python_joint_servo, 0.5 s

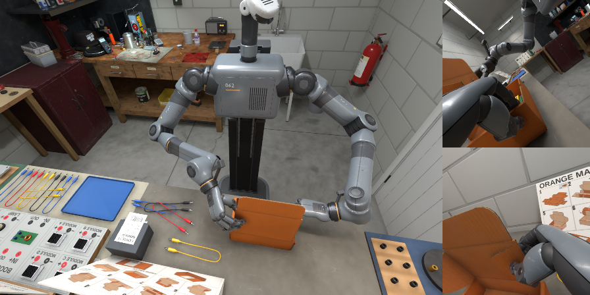R joints 23 40 -43 117 25 -40 91, 569 14 168, 7 82 -57, 100 -8 0, 1, tips 17 42 120, 25 58 123, 6 61 124, -14 63 120. L joints 19 61 -26 93 130 -73 -87, 475 206 63, -3 -50 -87, 5 87 -50, 4, tips 17 -37 122, 24 -57 125, 6 -57 125, -14 -60 120. Torso joints 721. Base. Camera 907 23 831, -70 -13 -70, -14 99 -4
right.servo_j([0.407, 0.706, -0.757, 2.042, 0.440, -0.699, 1.580])
right.gripper.move(0.001)
right.move_thumb(0.017, 0.042, 0.120)
right.move_index(0.025, 0.058, 0.123)
right.move_middle(0.006, 0.061, 0.124)
right.move_ring(-0.014, 0.063, 0.120)
left.servo_j([0.330, 1.056, -0.455, 1.620, 2.262, -1.274, -1.515])
left.gripper.move(0.004)
left.move_thumb(0.017, -0.037, 0.122)
left.move_index(0.024, -0.057, 0.125)
left.move_middle(0.006, -0.057, 0.125)
left.move_ring(-0.014, -0.060, 0.120)
torso.move(0.721)
base.move(0.000, 0.000, 0.000)

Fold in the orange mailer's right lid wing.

right.servo_j([0.411, 0.701, -0.764, 2.035, 0.444, -0.700, 1.579])
right.gripper.move(0.015)
right.move_thumb(0.016, 0.032, 0.122)
right.move_index(0.026, 0.067, 0.124)
right.move_middle(0.006, 0.069, 0.124)
right.move_ring(-0.015, 0.071, 0.120)
left.servo_j([0.331, 1.041, -0.466, 1.605, 2.259, -1.276, -1.522])
left.gripper.move(0.000)
left.move_thumb(0.022, -0.066, 0.108)
left.move_index(0.022, -0.035, 0.114)
left.move_middle(0.006, -0.044, 0.118)
left.move_ring(-0.014, -0.056, 0.119)
